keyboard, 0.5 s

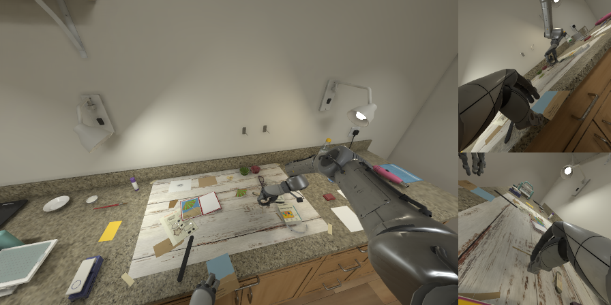R 184 693 560, -33 94 -1, -94 -33 0, 0, tips 19 46 122, 20 58 123, 7 48 70, -11 45 61. L -56 676 185, 11 84 53, -22 54 -81, 33, tips 14 -25 134, 25 -73 135, 7 -73 135, -11 -43 71. Camera 1625, 0 53 85, 100 0 0

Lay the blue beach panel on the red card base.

L> d30 f3 s3 i8 q18 l1 x5 thumb 1 -5 0 index 0 2 0 middle 0 2 0 ring 0 0 1
